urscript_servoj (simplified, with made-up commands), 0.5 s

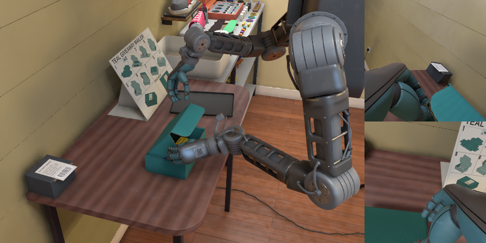R joints 27 32 -42 113 34 -91 76, 472 -96 1042, -25 38 -89, 87 -30 -38, 44, tips 15 18 125, 21 76 125, 4 77 125, -13 76 122. L joints -20 13 -36 108 -71 -51 156, 437 104 960, 81 -41 -43, -46 -89 0, 0, tips 14 -39 123, 17 -53 125, 4 -53 125, -12 -52 120. Torso joints 613. Base. Camera 71 1099 1741, 26 -80 -54, -95 -30 -2
right: servoj([0.4682, 0.5521, -0.7309, 1.9724, 0.5853, -1.5829, 1.3226])
right: rq_move(139)
right: set_thumb([0.015, 0.018, 0.125])
right: set_index([0.021, 0.076, 0.125])
right: set_middle([0.004, 0.077, 0.125])
right: set_ring([-0.013, 0.076, 0.122])
left: servoj([-0.3516, 0.2334, -0.6209, 1.8837, -1.2356, -0.8884, 2.7142])
left: rq_move(255)
left: set_thumb([0.014, -0.039, 0.123])
left: set_index([0.017, -0.053, 0.125])
left: set_middle([0.004, -0.053, 0.125])
left: set_ring([-0.012, -0.052, 0.120])
set_torso([0.613])
set_base([0.000, 0.000, 0.0000])

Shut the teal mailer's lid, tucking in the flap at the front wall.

right: servoj([0.6883, 0.3223, -0.8529, 1.6184, 0.7289, -1.7433, 1.0745])
right: set_thumb([0.015, 0.017, 0.125])
right: set_ring([-0.012, 0.076, 0.121])
left: servoj([-0.3470, 0.2340, -0.6245, 1.8780, -1.2255, -0.8784, 2.7072])
left: set_thumb([0.015, -0.056, 0.117])
left: set_index([0.019, -0.037, 0.117])
left: set_middle([0.005, -0.049, 0.123])
